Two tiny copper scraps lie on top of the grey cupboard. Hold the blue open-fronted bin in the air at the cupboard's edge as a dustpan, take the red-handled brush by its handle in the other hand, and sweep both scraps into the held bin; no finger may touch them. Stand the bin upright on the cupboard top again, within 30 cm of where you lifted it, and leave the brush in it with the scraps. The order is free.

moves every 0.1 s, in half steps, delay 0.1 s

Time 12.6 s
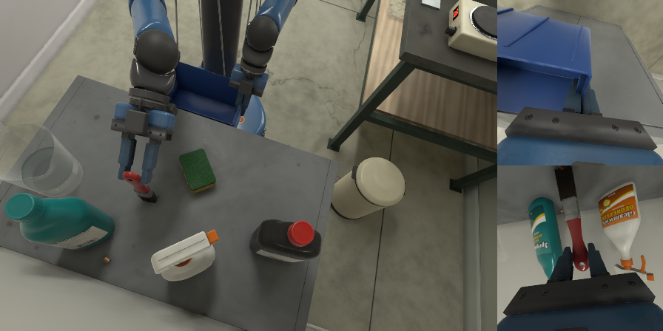C567 R461627294485546412598498482030e448623419 L513678365485592463595504470007e549631461

R514500575
R514498575500502500500
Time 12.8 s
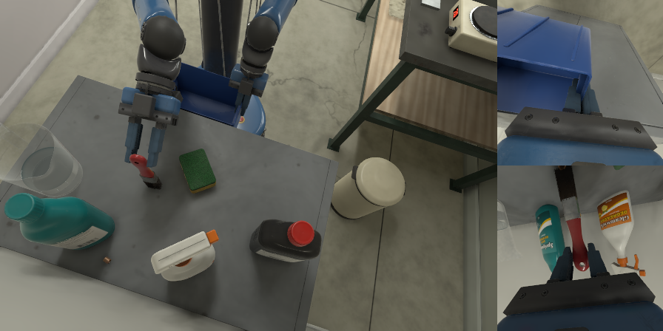C567 R463627304484546413598498481030e447627429 L513678365485592463595504470007e549631461

R517498575
R517500575500502500500
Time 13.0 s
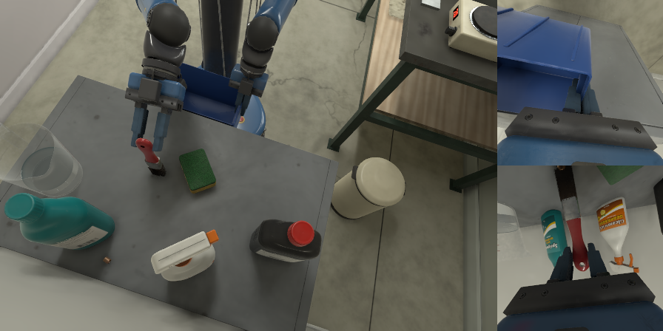C567 R464627311483546413598498480030e447628432 L513678365485592463595503470007e549631461

R514500575
R514498575500502500500
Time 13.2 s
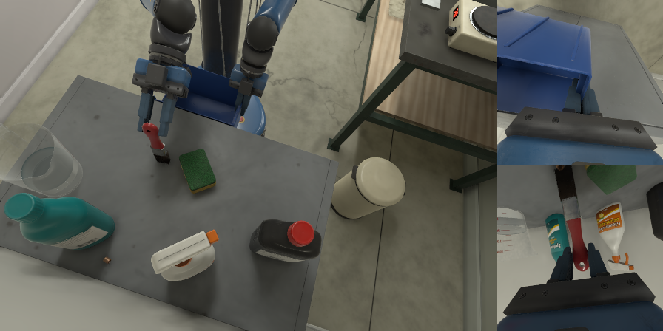C567 R466627321483546413598498480030e445631441 L513678365485592463595504470007e549631461

R516498576
R517500575
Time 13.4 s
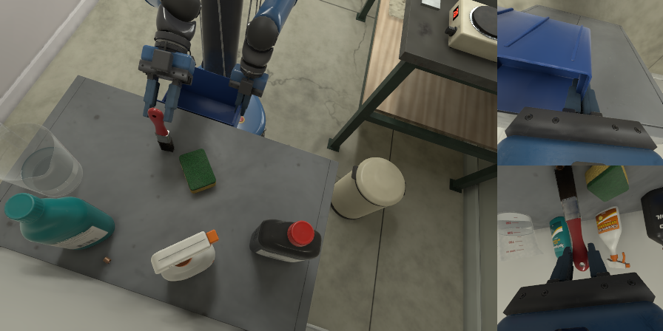C567 R468627327483546413598498479030e444631443 L513678365485592463595504470007e549631461

R517500575
R517500575503502500500
